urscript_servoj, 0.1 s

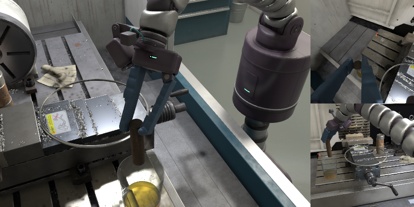R joints -8 21 -8 2 20 22 161, 807 390 299, 49 44 -75, 68 -74 0, 31. Torso joints 239. Camera 952 873 784, -31 -70 -64, -92 39 1
servoj([-0.1337, 0.3733, -0.1472, 0.0400, 0.3501, 0.3844, 2.8139])
rq_move(188)
set_torso([0.239])

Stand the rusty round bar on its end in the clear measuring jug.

servoj([-0.1368, 0.3746, -0.1444, 0.0359, 0.3484, 0.3899, 2.8184])
rq_move(209)
